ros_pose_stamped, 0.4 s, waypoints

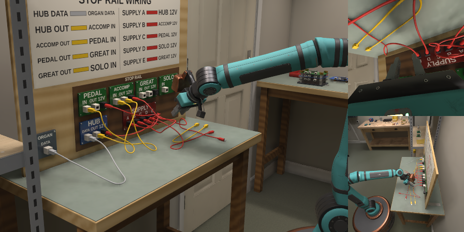R 651 -185 963, 50 -55 -67, 74 67 0, 32. Base. Camera 577 1347 1374, 6 -96 -27, -100 -6 1
pose: {position: {x: 0.6514, y: -0.1846, z: 0.9629}, orientation: {x: 0.372, y: 0.835, z: -0.166, w: 0.370}}
gripper: {position: 0.0315}
base: {forward: 0.0000, left: 0.0000, turn_left: 0.000}

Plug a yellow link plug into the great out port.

pose: {position: {x: 0.5774, y: -0.3098, z: 0.9319}, orientation: {x: 0.577, y: 0.728, z: -0.230, w: 0.290}}
base: {forward: 0.0001, left: -0.0001, turn_left: 0.000}
